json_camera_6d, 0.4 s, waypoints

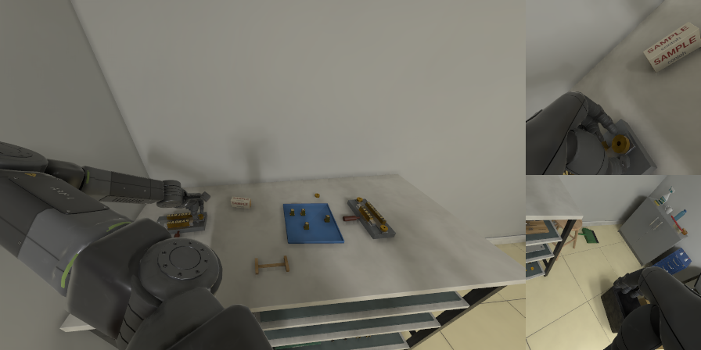R 487 338 -54, 2 84 55, 82 -33 47, 96, tips 15 -12 123, 21 106 124, 4 106 125, -13 107 122, -28 104 102. L -261 164 723, 2 84 55, -3 55 -84, 18, tips 15 -24 125, 15 -69 125, 6 -44 74, -10 -40 66, -22 -39 60. Base. Head 56 32. Camera 576, -2 -84 -54
{"right": {"position": [0.487, 0.338, -0.054], "rotation": [-0.569, -0.438, 0.696, 0.822, -0.328, 0.465], "gripper": 0.096, "thumb": [0.015, -0.012, 0.123], "index": [0.021, 0.106, 0.124], "middle": [0.004, 0.106, 0.125], "ring": [-0.013, 0.107, 0.122], "little": [-0.028, 0.104, 0.102]}, "left": {"position": [-0.261, 0.164, 0.723], "rotation": [0.999, 0.001, -0.035, -0.030, 0.546, -0.837], "gripper": 0.018, "thumb": [0.015, -0.024, 0.125], "index": [0.015, -0.069, 0.125], "middle": [0.006, -0.044, 0.074], "ring": [-0.010, -0.040, 0.066], "little": [-0.022, -0.039, 0.060]}, "base": [0.000, 0.000, 0.000], "head": [0.969, 0.561]}

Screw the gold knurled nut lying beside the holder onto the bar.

{"right": {"position": [0.487, 0.338, -0.054], "rotation": [-0.569, -0.437, 0.697, 0.822, -0.328, 0.465], "gripper": 0.096, "thumb": [0.015, -0.012, 0.123], "index": [0.021, 0.106, 0.124], "middle": [0.004, 0.106, 0.125], "ring": [-0.013, 0.107, 0.122], "little": [-0.028, 0.104, 0.102]}, "left": {"position": [-0.262, 0.167, 0.726], "rotation": [0.999, -0.037, 0.030, 0.045, 0.543, -0.838], "gripper": 0.017, "thumb": [0.015, -0.024, 0.125], "index": [0.015, -0.068, 0.125], "middle": [0.006, -0.044, 0.074], "ring": [-0.010, -0.040, 0.066], "little": [-0.021, -0.039, 0.060]}, "base": [0.000, 0.000, 0.000], "head": [0.969, 0.561]}
